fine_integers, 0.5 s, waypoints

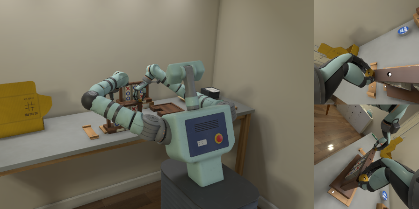R 603 62 971, -1 1 -100, 5 100 1, 20, tips 13 24 104, 18 56 105, 3 57 105. L 599 275 969, 0 1 -100, -77 -64 0, 17, tips 12 -25 104, 17 -56 105, 3 -53 104. Base. Camera -873 755 1526, 82 -46 -34, -48 -88 2
60335,6160,97090,-739,-31350,-146,2045,1295,2356,10432,1833,5633,10541,305,5688,10525,59923,27490,96904,-28395,13327,79,1702,1195,-2494,10401,1729,-5571,10512,319,-5340,10444,0,0,0

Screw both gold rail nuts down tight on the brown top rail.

60347,6247,97094,-724,-31348,-138,544,1188,3525,10113,1759,4980,10360,404,5487,10424,59947,27532,96923,-24048,20143,82,225,1556,-4962,9319,1659,-3715,9826,370,-4650,10139,12,11,0
